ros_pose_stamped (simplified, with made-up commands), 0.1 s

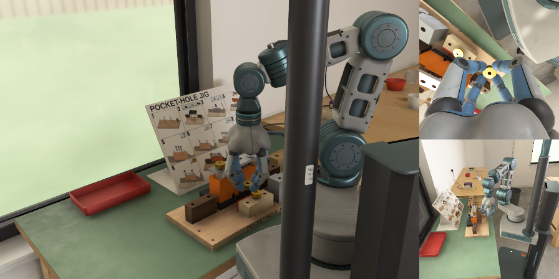R 273 108 134, 1 1 -100, -30 95 0, 23, tips 0 -20 157, 21 0 157, 0 22 157, -20 0 158. Base. Camera -545 454 609, 89 -27 -37, -31 -95 -4
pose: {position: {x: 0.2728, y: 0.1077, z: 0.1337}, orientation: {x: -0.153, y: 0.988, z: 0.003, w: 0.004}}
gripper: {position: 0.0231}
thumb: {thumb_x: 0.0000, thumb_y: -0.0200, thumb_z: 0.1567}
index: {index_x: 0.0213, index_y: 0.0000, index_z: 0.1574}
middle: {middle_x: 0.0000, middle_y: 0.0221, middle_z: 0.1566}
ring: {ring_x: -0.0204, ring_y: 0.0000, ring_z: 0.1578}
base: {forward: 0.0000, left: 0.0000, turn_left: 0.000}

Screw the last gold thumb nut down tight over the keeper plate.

pose: {position: {x: 0.2959, y: 0.0813, z: 0.1617}, orientation: {x: -0.347, y: 0.938, z: 0.000, w: 0.001}}
gripper: {position: 0.0082}
thumb: {thumb_x: 0.0000, thumb_y: -0.0114, thumb_z: 0.1527}
index: {index_x: 0.0056, index_y: 0.0000, index_z: 0.1503}
middle: {middle_x: 0.0000, middle_y: 0.0092, middle_z: 0.1506}
ring: {ring_x: -0.0045, ring_y: 0.0000, ring_z: 0.1499}
base: {forward: -0.0001, left: 0.0000, turn_left: 0.000}
